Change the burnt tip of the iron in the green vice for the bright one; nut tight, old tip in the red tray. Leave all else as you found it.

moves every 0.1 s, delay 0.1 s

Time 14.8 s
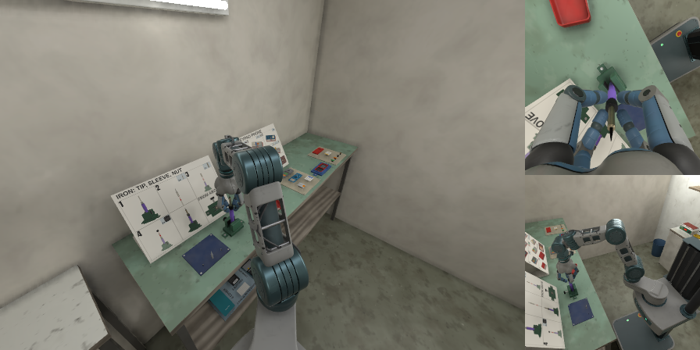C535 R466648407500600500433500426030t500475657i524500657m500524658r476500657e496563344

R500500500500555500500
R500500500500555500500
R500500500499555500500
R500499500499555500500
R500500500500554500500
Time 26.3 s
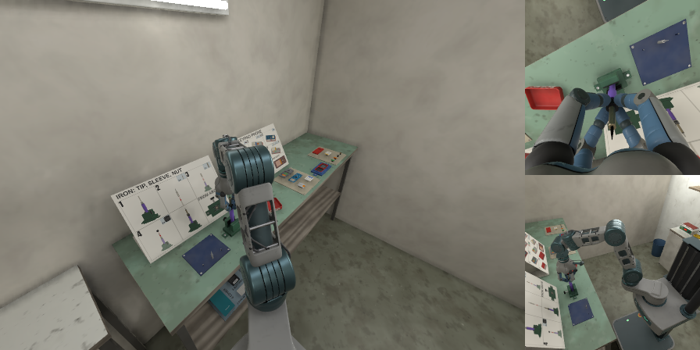C535 R466648407500600500401500514015t500483657i517500658m500516657r483500657e493562343

R500499498500445500500i476502486m499479488r522502487
R500499498500445500500i477503486m498479488r522503487
R500500499500445500500i477503486m498479488r522503487
R500499499500445500500i476503486m498479488r522503487
R500499499500445499500i476503485m498480488r522503487
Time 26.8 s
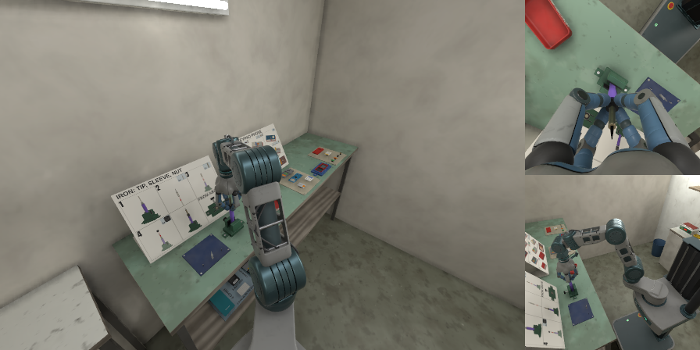C535 R466648407500600500436500423015t500482657i517500658m500516657r484500657e496563344

R500500499500446500500t500511495i482502490m498484492r517502491
R500499499500454500500t500504498i494501497m499495497r506501497
R500499499500466500500t500499500i501500500m500501500r499500500
R500500499500493500500t500497500i503500500m500503500r497500500
R500500499500520500500t500496500i504500500m500505500r495500500
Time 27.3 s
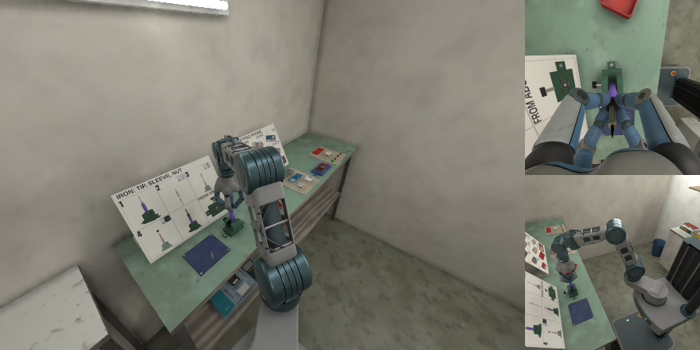C535 R466648407500600500507500400017t500481657i519500658m500517657r483500658e497564345

R500500500500541500500
R500500500500551500500
R501500500500555500500i502500500m500502500r497500500
R500500500500555500500m500502500
R500500500500555500500t500499500
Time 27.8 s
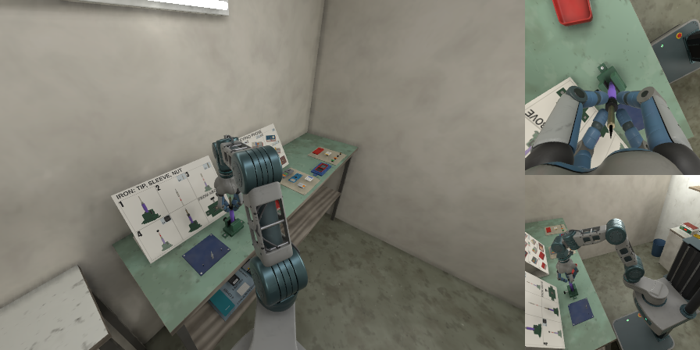C535 R466648407500600500442500419026t500477657i523500658m500522657r478500658e496563344

R500500500500555500500
R500500500500555500500e497500500
R500499500500555500500
R500499500499555500500
R500500500499555500500
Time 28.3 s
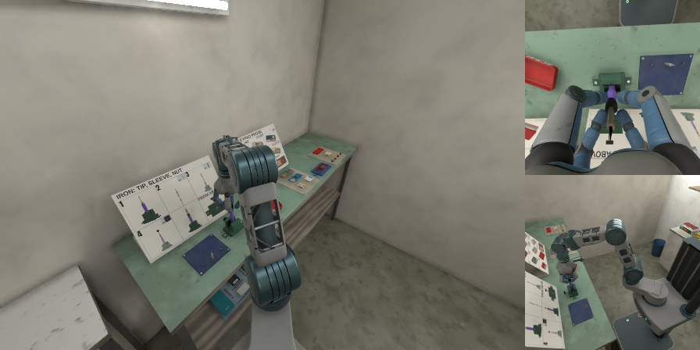C535 R466648407500600501400500506028t500476657i524500658m500523657r476500658e493562343

R500501500500555500500
R500500500500555500500
R500500500500555500500
R500500500500555500500
R500500500500555500500
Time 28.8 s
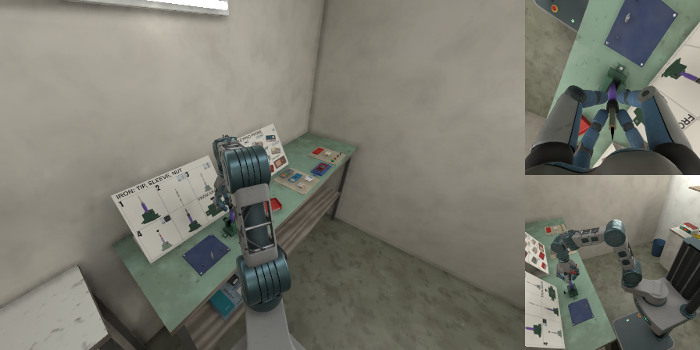C535 R466648407500600500462500592028t500476657i524500658m500523657r476500658e489561342

R500499500500555500500
R500500500500555500500
R500500500500554500500
R500500500500554500500
R500500500500555500500
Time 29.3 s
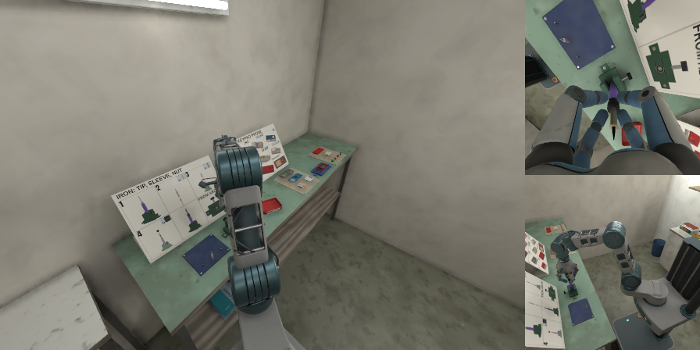C535 R466648407500600500558500582028t500476657i524500658m500523657r476500658e485561341

R500500500500555500500
R500499500500555500500e496500499
R500499500500555499500
R500500500500555499500
R499500500500555500500
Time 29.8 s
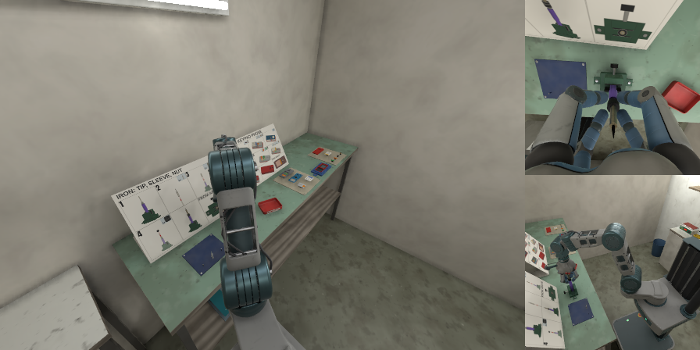C535 R466648407500600500600500494028t500476657i524500658m500523657r476500658e481562340

R500500500500554500500t500505500i494500499m500496500r505500500
R501500500500546500500
R500500500500536500500t500505500i494500500m500496500r505500500
R499500500500521500500i495500500m500496500r505500500
Rt500499500i500500499m500496500r505500500
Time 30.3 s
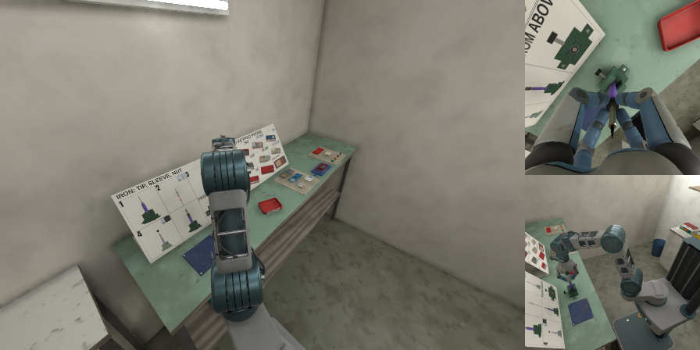C535 R466648407500600500567500426021t500481658i520500658m500520657r480500658e479562339

Ri500500499m500495500r503500500
Rt500506498i490500496m500493497r508500496
R500500500500497500500t500511495i482500492m500487493r514500492
R500500500500486500500t500512495i481500491m500485491r516500491
R500500500501472500500
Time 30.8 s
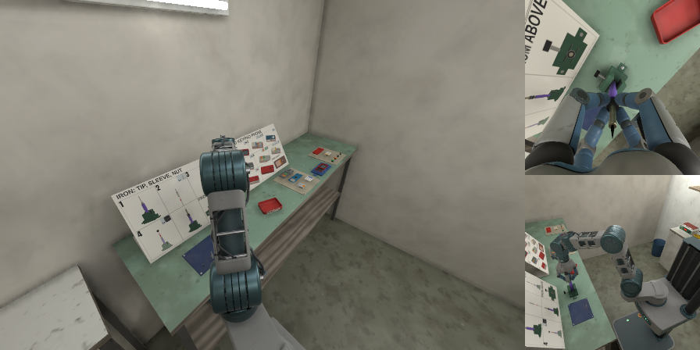C535 R466648407500600500563500422016t500482657i518500658m500517657r483500658e479562339

R500500500501459500500t500511495i481500490r516500491
R500500500500450500500t500512494i479500489m500483490r518500490
R500500500500446500500t500514493i476500487m500481489r520500488
R500499500500445500500i475500486m500480488r521500487
R499499499500445500500e510500503
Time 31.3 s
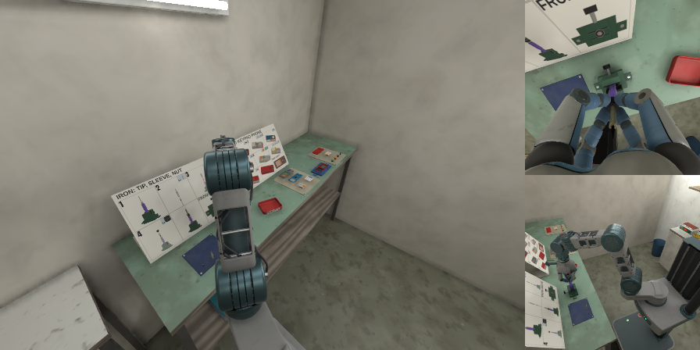C535 R466648407500600500600500496015t500483657i518500658m500516657r484500657e482561340

R499499499500445500500
R499499499500444500500
R499500499500445500500
R499499499499445500500
R499499499499445500500
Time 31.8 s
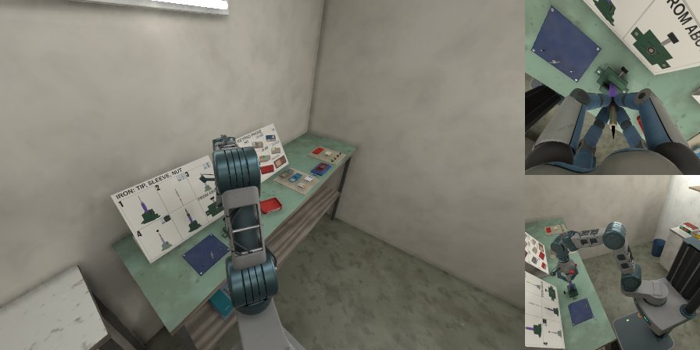C535 R466648407500600501564499577015t500483657i518500658m500517657r484500657e485561340

R499500499500445500500i475501486r521501488
R499499499500445500500
R499499498500444500500t500513493i476501486r521501488
R500500498499444500500i476501486r521501488
R500499498499445500500i476502486m499479488r521502488
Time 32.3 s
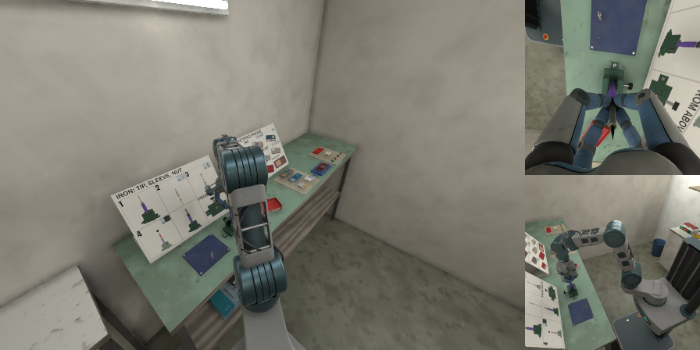C535 R466647407500600501469499595015t500483657i517500657m500517657r484500657e489561341

R499499498500445500500i476502486m499479488r521502487
R500499498500445500500i476502486m499479488r521502488
R500499498500445500500i476502486m499479488r522502487
R500500498500445500500i476502486m499479488r522502487
R500499498500445500500i476502486m499480488r522502487
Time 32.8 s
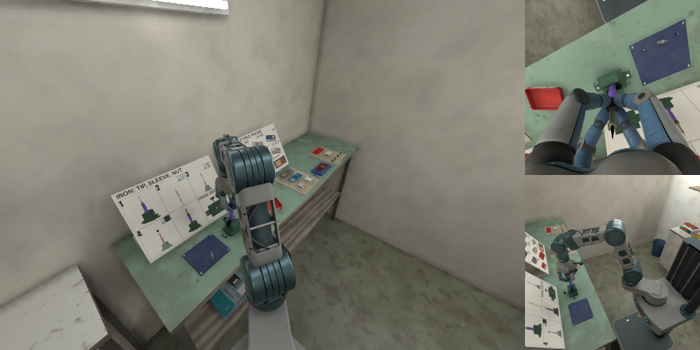C535 R466647407500600500403500524015t500483657i517500657m500517657r483500657e493562343

R500499499500445499500i476502486m499480488r521502488
R500500499500445499500i476502486m499480488r521502488
R500499499500445500500i476503486m498480489r522503488
R500499499500445500500i476503486m498480489r522503488
R500499499500445500500i476503486m498480489r522503488
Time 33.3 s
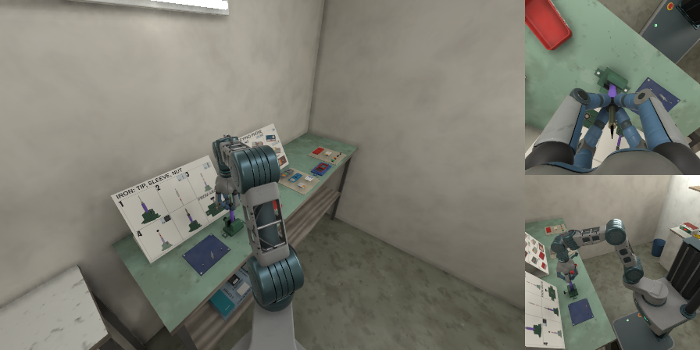C535 R466647407500600500428500430015t500483657i517500657m500517656r483500657e495563344

R500499499500447500500t500510495i482502490m499485492r517502491e508503503
R500500499500454500500t500503498i494501497m499495497r506501497
R500499499500466500500t500499500i501500500m500501500r499500500
R500499499500493500500t500497500i503500500m500503500r497500500
R500500499500520500500t500496500i504500500m500505500r495500500
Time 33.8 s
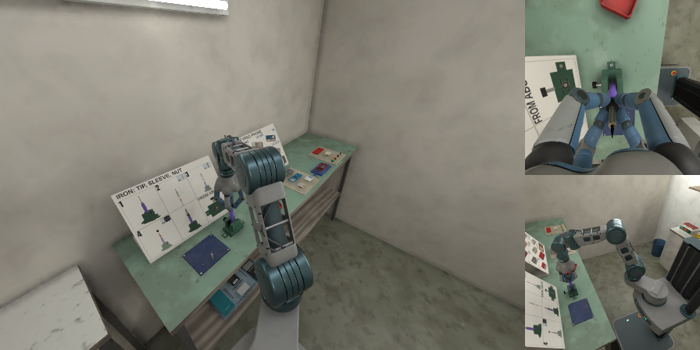C535 R466647407500600500507500400017t500481657i519500658m500517657r482500657e498564345

R501500500500540500500
R501500500500551500500m500502500
R500500500500554500500i502500500m500502500r498500500
R499499500500555500500t500499500r498500500
R500500500500555500500m500502501
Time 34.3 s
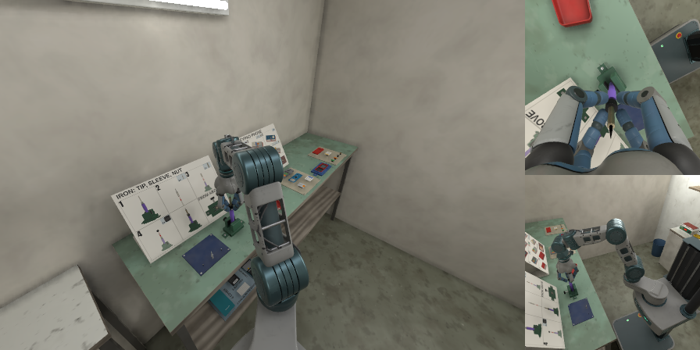C535 R466647407500600500442500419026t500477657i523500658m500522657r478500658e496563344

R500500500500555500500
R500500500500555500500
R500500500499555500500
R500500500499555500500
R500499500500554500500
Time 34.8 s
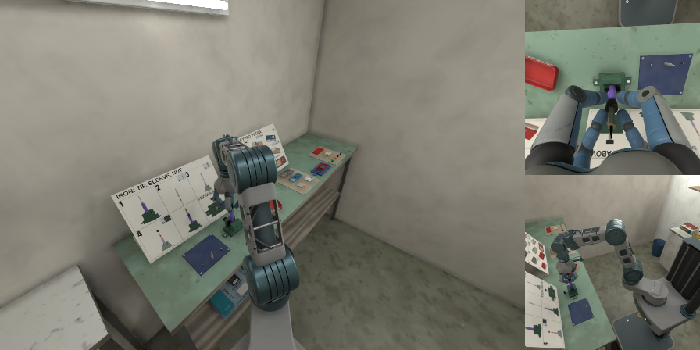C535 R466647407500600500400500506029t500476657i523500658m500524658r476500658e493562343

R500499500500554500500
R500500500500555500500e496500499
R500500500500555500500
R500500500500555500500
R499500500500555500500
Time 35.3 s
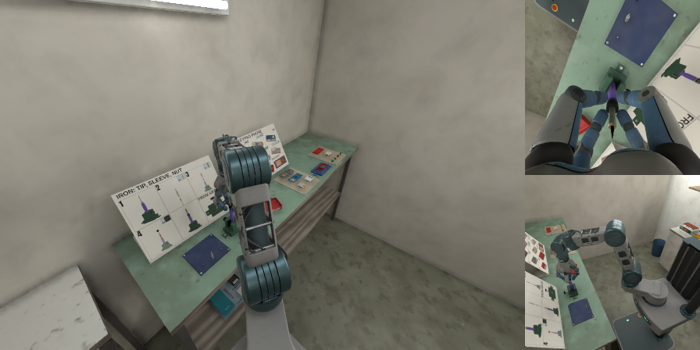C535 R466647407500600500452500588029t500476657i524500658m500524658r476500658e490561342

R500500500500554500500
R501499500500554500500
R500499500500555500500
R499500500500555500500
R500500500500555500500
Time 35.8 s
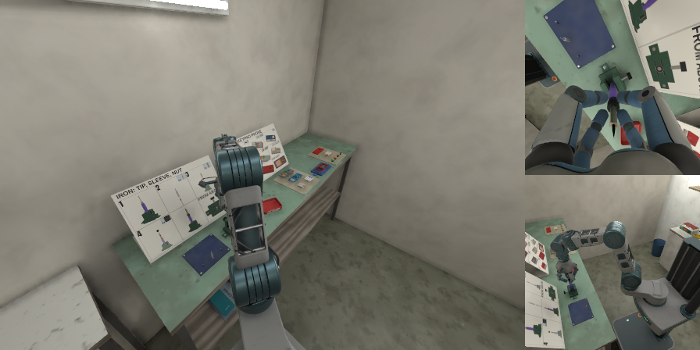C535 R466647407500600500557500582029t500476657i524500658m500524658r476500658e485561341

R501500500500555500500
R500500500500554500500
R500500500500554500500
R500499500500555500500e496500499
R500499499500555500500
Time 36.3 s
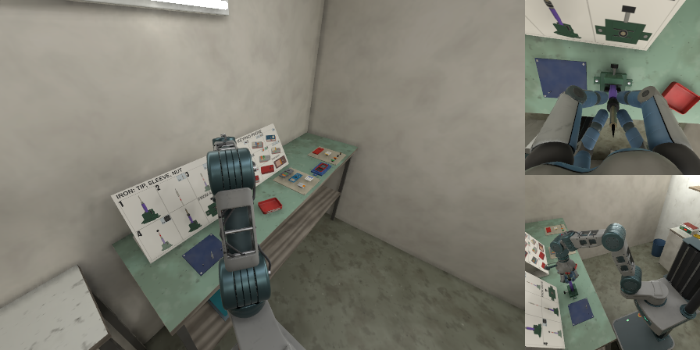C535 R466647407500600500600500506029t500476657i524500658m500524658r476500658e482561340

R500500500500553500500t500504501i494500500m500495500r505500500
R499500500500546499500
R499500500500536499500t500505500i494500500m500495500r505500500
R500500500500521500500t500506500i499500500m500495500r505500500
Rt500506500i499500499m500495500r505500500
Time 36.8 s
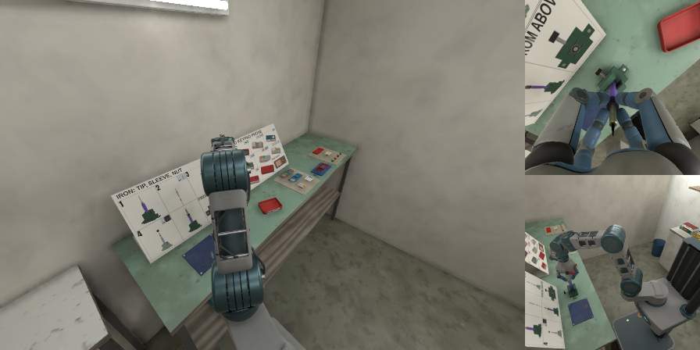C535 R466647407500600500568500427020t500480658i520500659m500520658r480500658e479562339

Rt500500499m500499500r505500500
Rt500506496i488500495m500491495r508500496
R501500499500498500500t500512493i479500490m500483490r515500491
R501500500500487500500r515500491
R500500500500474500500i481500491m500485492
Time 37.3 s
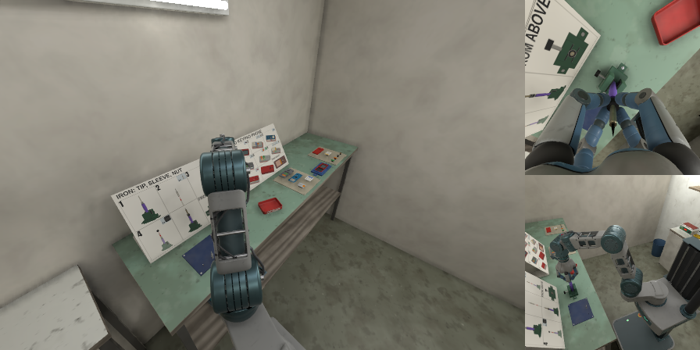C535 R466647407500600500566500425015t500482657i519500658m500517657r484500657e479562339

R500499499500462500500t500513494i479500490m500483491r516500491
R500499499500454500500t500514493i478500488m500480489r518500489
R500499499500450500500t500515492i475500486m500478488r520500488
R500499499500449500500
R500499499500449500500
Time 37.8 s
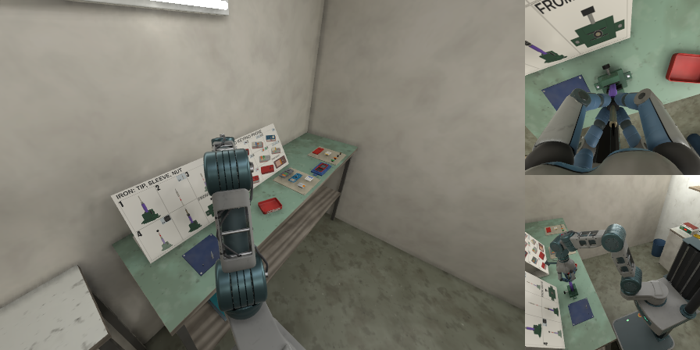C535 R466647407500600500598500482015t500483657i518500658m500517657r485500657e481561339

R500499499500450500500m501478487
R500499499499450500500e510499503
R500499499499449500500
R500499499499449501500
R500499498500449501500
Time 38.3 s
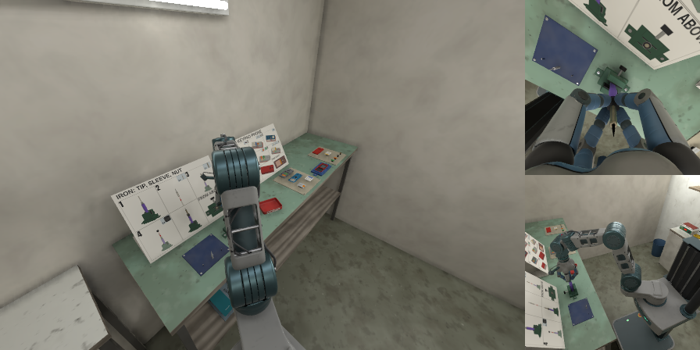C535 R466647407501600500573499568015t500483657i518500658m500517657r485500657e485561340

R500499498500449500500
R500499498500449500500
R500499498499450500500
R500499498499450500500
R500499499500449499500
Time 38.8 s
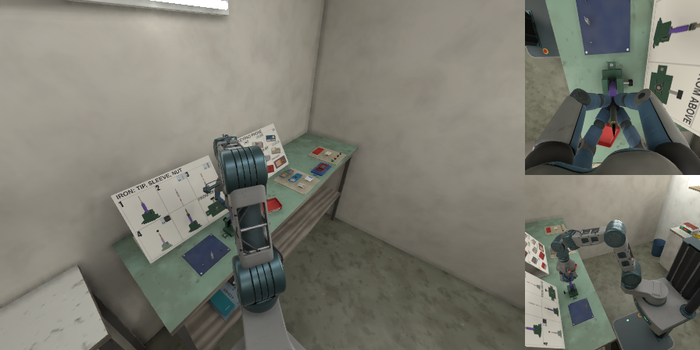C535 R466647407500600501489499599015t500484657i518500658m500517657r484500657e489561341

R500498499500450499500t500514493m501477487r521500488
R500498498499457500500m501477487
R500498499499467500500m501477487
R501499500500481500500m501477487
Rm501477487
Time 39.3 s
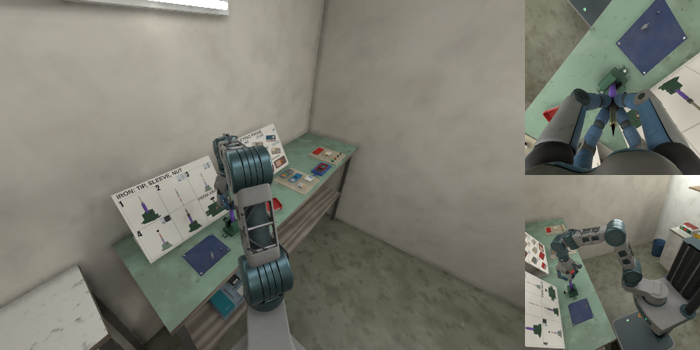C535 R466646407500600500420500560015t500484657i518500658m500517657r484500657e491561342

Rm501477487
Rm501477486
R500499499m501477486
R499493500500499500500m501477487
R499485501500498500500m501477487
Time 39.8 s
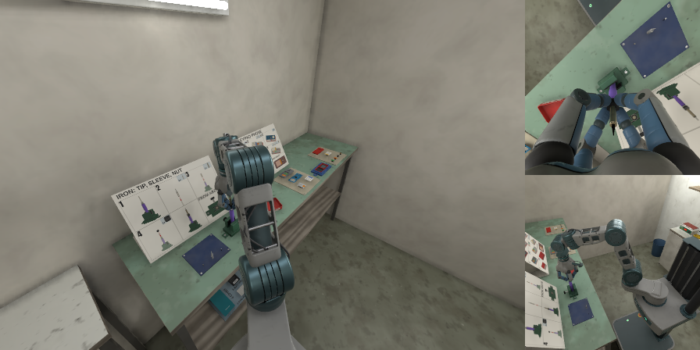C535 R466646407500600500417500555015t500484657i518500658m500517657r484500657e492561342

R500476501500496500500m501477487
R500470500500493500500m501477487
R500468500500491500500m501477487
R500468499500491500500m501477487
R499472497500492500500m501477487
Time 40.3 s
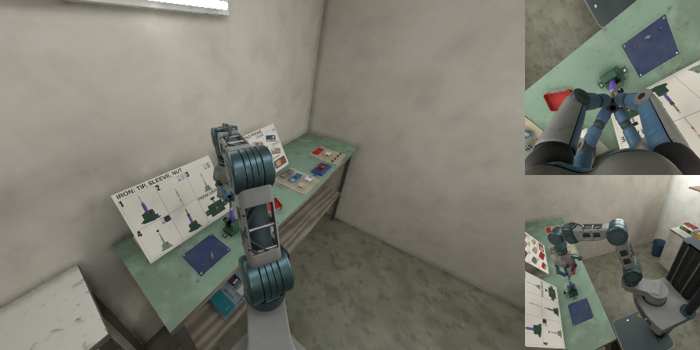C535 R466632407500600500411500545015t500483657i518500658m500517657r484500657e493560340

R497477491500492500500m501477487
R493488480499492500500m501477487
R490500469499492500500m502477487
R488514460500491500500m502477487e509493473
R487525457500489500500m502477487
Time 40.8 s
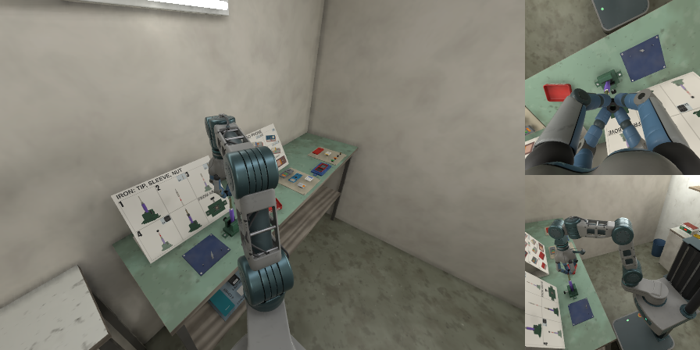C535 R464625399500600500406500533015t500483657i518500658m500517657r484500657e494558333

R489536461500487500500m502477487
R490545469499485500500m502477487
R493551478499484500500t500514494m502477487
R496553485500484500500i475500485m502477486
R497550490500486500500t500514493m502477487
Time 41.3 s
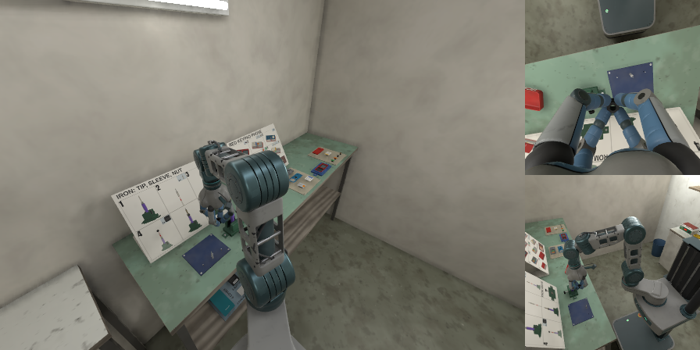C535 R458648380500600500400500506015t500483657i518500658m500517657r484500657e496557326

R498547493500489500500m502478487
R499545496500494501500m502478487
R500543498500498501500m502478487
R500534499m502478487
R500524500m502478487
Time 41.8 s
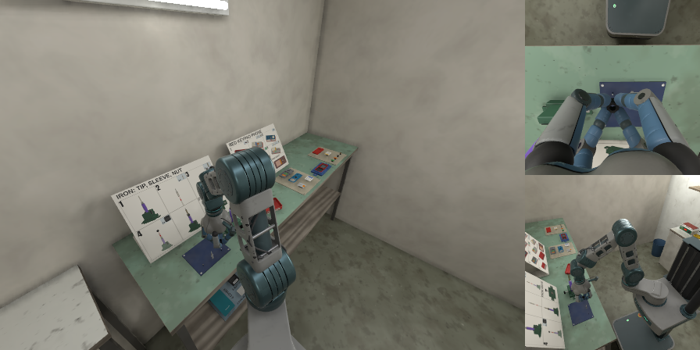C535 R457670378500600500400500492015t500483658i518500658m500517657r484500657e490559333

R501516500m502478487
R501512500t500511495i481500490m501483491r516500491
R500507500t500504498i493500497m500494497r506500497
Rt500499500i501500500m500501500r499500500
Rt500497500i503500500m500503500r497500500
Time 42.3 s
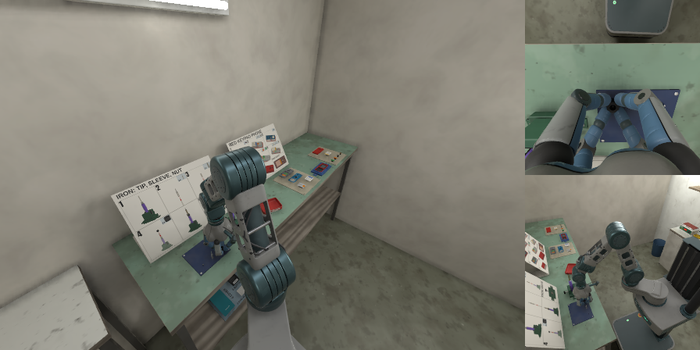C535 R457679377500600500400500492015t500483658i518500658m500517657r484500657e486561338

Rt500495500i504500500m500505500r495500500
Rt500493500i507500499m500508500r492500500
Ri505500499m500505500r494500500
Rt500497500i503500499
hold
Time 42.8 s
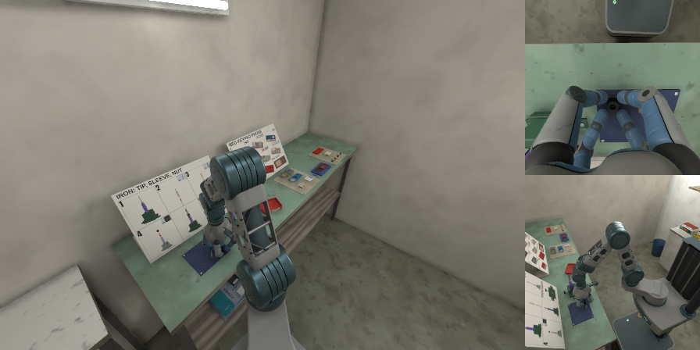C535 R457679377500600500400500492031t500475658i526500658m500525657r475500657e486561338

Ri499500500
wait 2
R500492500
R500482500t500499500
R500467501
R500456501t500506500i495500500m500495500r505500500
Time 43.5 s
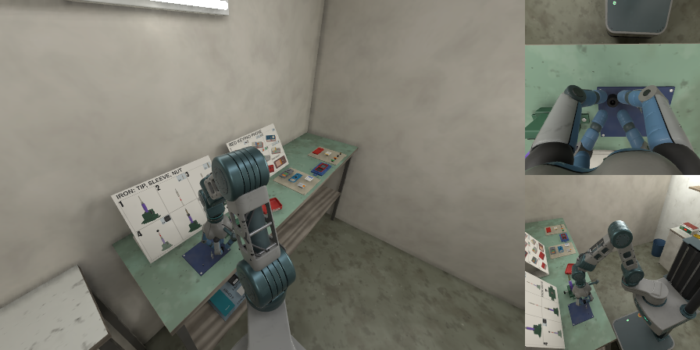C535 R457672378500600500400500492032t500474658i525500658m500525657r475500657e490559334

R501448503t500505500
R502445506t500505500i495500500m500495500
R502444508t500503499i496500499m500496499r503500499
R503444511t500507497i490500496m500491496r509500496
R504446516t500501500i499500500m500499500r501500500
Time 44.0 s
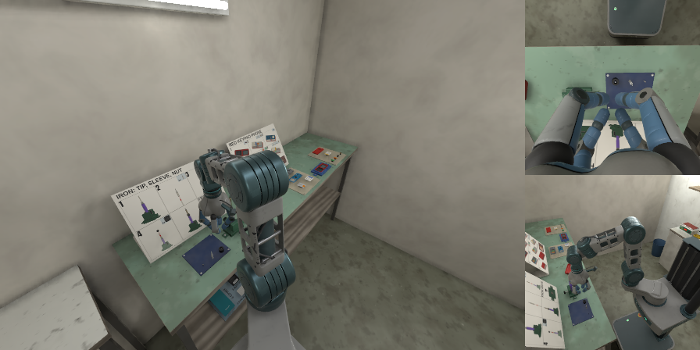C535 R458646380499600500400499492019t500481657i519500657m500519657r480500657e496556325

R507450524i502500501
R510460534r497500502
R512470542m500502501
R513483545
R512495541
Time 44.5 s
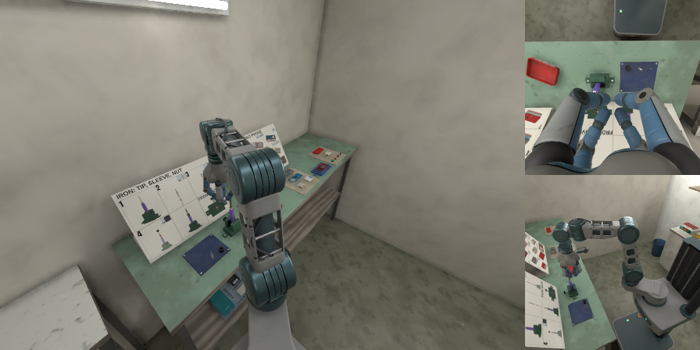C535 R463624396499600500400499492018t500482657i519500657m500518657r481500657e496557330

R508508529
R505517517
R502523508
R501526502
R500524500
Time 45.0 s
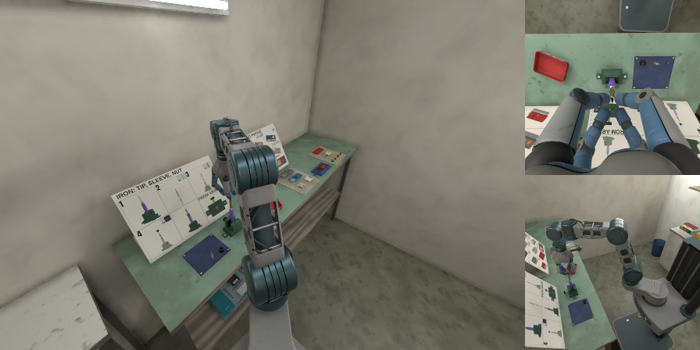C535 R466631407500600499400500492018t500482657i519500657m500519657r481500657e494561341

R499519500
R499511500
hold
hold
hold
